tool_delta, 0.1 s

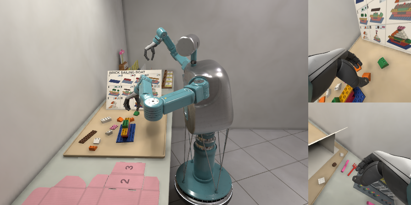R -49 292 1599, 1 100 0, -97 1 22, 16, tips 15 31 124, 21 63 125, 4 62 125. L -165 529 1140, 0 100 0, 94 0 -34, 44, tips 15 -17 124, 21 -76 125, 4 -76 125. Base. Camera 617, -2 40 92, 100 5 0

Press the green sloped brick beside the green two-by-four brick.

R500500500500500500501t500500500i500501500m500501500 L544492512501501512501t500500500i500500500m500500500 B500500500
